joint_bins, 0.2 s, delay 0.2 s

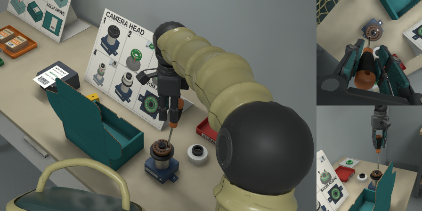R joints 160 -5 43 94 -11 -67 112, 596 177 1073, 1 0 -100, 91 41 1, 31. Torso joints 434. Camera -58 -207 1832, 60 39 -70, 54 -84 1

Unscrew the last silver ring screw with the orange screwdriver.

128 128 128 129 128 129 128 51 128
